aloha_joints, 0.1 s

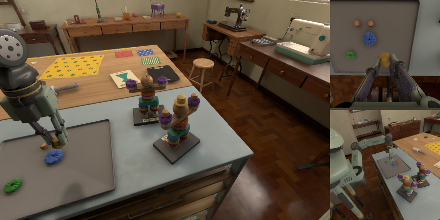R joints -74 114 71 110 61 99 -32, 630 91 999, 0 0 -100, -17 -98 0, 23. Torso joints 599. Base. Camera 231 -41 1338, 67 -37 -64, -48 -88 0
[-1.297, 1.990, 1.232, 1.916, 1.062, 1.722, -0.554, 0.19, 0.599, 0.000, 0.000, 0.000]

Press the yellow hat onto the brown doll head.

[-1.130, 2.019, 1.218, 1.851, 1.039, 1.750, -0.675, 0.11, 0.599, 0.000, 0.000, 0.000]
